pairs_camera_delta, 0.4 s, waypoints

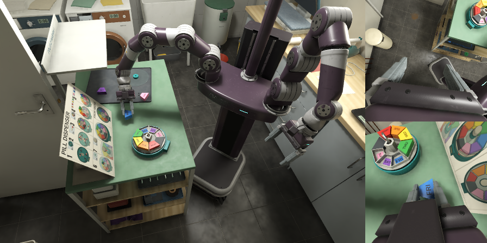R -302 -50 1222, 9 98 16, -98 11 -15, 37. L 352 108 825, -45 64 62, -31 -76 57, 94. Base. Camera 1009, 4 -62 -79

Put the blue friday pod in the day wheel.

R: position x=+38 y=+12 z=-45 rotation rx=-1.7 ry=+15.9 rz=+19.4 grip=-10 | L: position x=+0 y=+0 z=+0 rotation rx=+0.0 ry=-0.1 rz=+0.1 | base forward=+0 left=+0 turn_left=+0.0
